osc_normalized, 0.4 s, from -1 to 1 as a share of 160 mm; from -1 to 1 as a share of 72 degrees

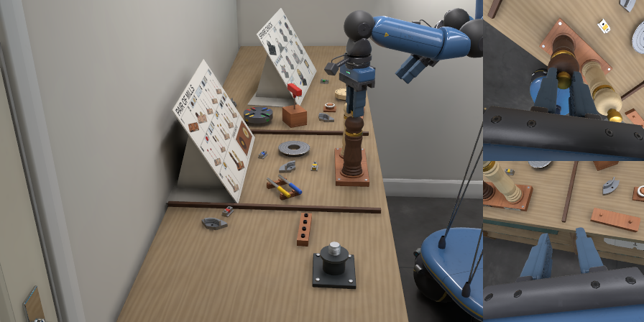R 408 -105 1004, 71 -3 -71, -5 -100 0, 36. L 686 146 1022, 0 0 -100, 14 -99 0, 21. Base. Camera 1323 1490 1614, -21 -87 -45, -97 25 -4

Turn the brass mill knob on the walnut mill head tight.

[0.000, 0.000, 0.000, 0.000, 0.000, 0.000, 0.24, 0.000, 0.000, 0.000, -0.001, 0.000, -0.009, 0.24, 0.000, 0.000, 0.000]
